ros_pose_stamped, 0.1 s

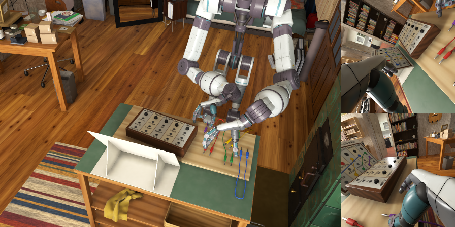R 630 -18 856, 68 3 -74, 4 -100 0, 49, tips 21 10 153, 21 105 154, 9 54 92. L 931 153 1006, 50 1 -86, -2 100 0, 119, tips 21 14 152, 30 -130 154, 6 -130 154. Base. Camera 1919 257 2044, -71 -26 -66, -38 92 4
right_pose: {position: {x: 0.6297, y: -0.0177, z: 0.8556}, orientation: {x: -0.931, y: -0.017, z: -0.364, w: 0.007}}
right_gripper: {position: 0.0490}
right_thumb: {thumb_x: 0.0212, thumb_y: 0.0103, thumb_z: 0.1530}
right_index: {index_x: 0.0208, index_y: 0.1053, index_z: 0.1541}
right_middle: {middle_x: 0.0087, middle_y: 0.0541, middle_z: 0.0925}
left_pose: {position: {x: 0.9308, y: 0.1527, z: 1.0057}, orientation: {x: -0.010, y: 0.965, z: 0.003, w: 0.262}}
left_gripper: {position: 0.1190}
left_thumb: {thumb_x: 0.0214, thumb_y: 0.0136, thumb_z: 0.1519}
left_index: {index_x: 0.0299, index_y: -0.1296, index_z: 0.1536}
left_middle: {middle_x: 0.0058, middle_y: -0.1302, middle_z: 0.1545}
base: {forward: 0.0000, left: 0.0000, turn_left: 0.000}

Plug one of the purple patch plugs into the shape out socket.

right_pose: {position: {x: 0.6316, y: -0.0171, z: 0.8526}, orientation: {x: -0.931, y: -0.021, z: -0.363, w: 0.009}}
right_gripper: {position: 0.0487}
right_thumb: {thumb_x: 0.0215, thumb_y: 0.0104, thumb_z: 0.1530}
right_index: {index_x: 0.0212, index_y: 0.1058, index_z: 0.1546}
right_middle: {middle_x: 0.0087, middle_y: 0.0539, middle_z: 0.0925}
left_pose: {position: {x: 0.9307, y: 0.1530, z: 1.0055}, orientation: {x: -0.010, y: 0.965, z: 0.003, w: 0.261}}
left_thumb: {thumb_x: 0.0214, thumb_y: 0.0135, thumb_z: 0.1519}
left_middle: {middle_x: 0.0058, middle_y: -0.1301, middle_z: 0.1545}
base: {forward: 0.0000, left: 0.0001, turn_left: 0.000}
